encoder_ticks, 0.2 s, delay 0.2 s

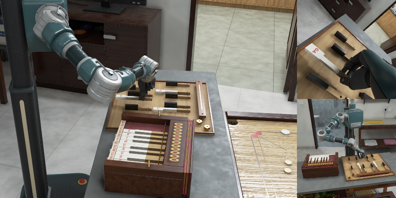R joints 57 52 -80 110 85 -49 -34, 430 -59 58, 1 0 -100, 11 99 0, 7, tips 15 36 126, 21 59 126, 2 57 125, -10 41 66, -21 39 60. Torso joints 730. Base. Camera 229 -1686 960, 12 86 -49, 99 -12 2
2693,2640,1136,3304,3011,1492,1660,7,15,36,126,21,59,126,2,57,125,-10,41,66,-21,39,60,730,0,0,2048

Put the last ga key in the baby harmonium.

2731,2678,1170,3343,3061,1443,1667,0,15,55,120,21,51,123,3,49,121,-10,41,66,-21,40,59,730,0,0,2048
